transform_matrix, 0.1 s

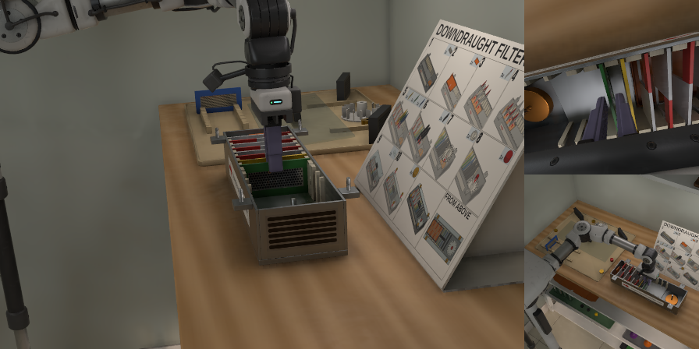R 656 -383 877, 1 0 -100, 0 100 0, 13. Base. Camera 483 -1541 1232, 12 94 -30, 99 -15 -6
matrix: -1.000 0.003 0.007 0.656 0.003 1.000 0.001 -0.383 -0.007 0.001 -1.000 0.877; gripper: 0.013
base: 0.000 0.000 0.000

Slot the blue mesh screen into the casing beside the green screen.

matrix: -1.000 0.003 0.007 0.656 0.003 1.000 0.000 -0.381 -0.007 0.000 -1.000 0.907
